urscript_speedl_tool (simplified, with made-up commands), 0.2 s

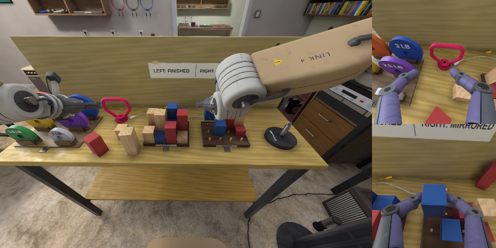R 102 289 447, 1 54 84, 100 0 -2, 35, tips 0 -26 145, 0 26 146. L -353 263 384, -14 57 81, 98 0 17, 60, tips 0 39 146, 0 -38 147. Base. Head 0 41. Camera 421, 0 66 75, 100 0 0

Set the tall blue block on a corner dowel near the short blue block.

right: speedl(in_tool([-0.086, -0.004, 0.054, 0.00, 0.00, 0.00]), a=5)
right: rq_move(213)
right: set_thumb([0.000, 0.000, 0.000])
right: set_index([0.000, 0.000, 0.000])
left: speedl(in_tool([0.000, 0.000, 0.000, 0.00, 0.00, 0.00]), a=5)
left: rq_move(133)
left: set_thumb([0.000, 0.000, 0.000])
left: set_index([0.000, 0.000, 0.000])
set_base([0.000, 0.000, 0.00])
set_head([0.00, 0.00])
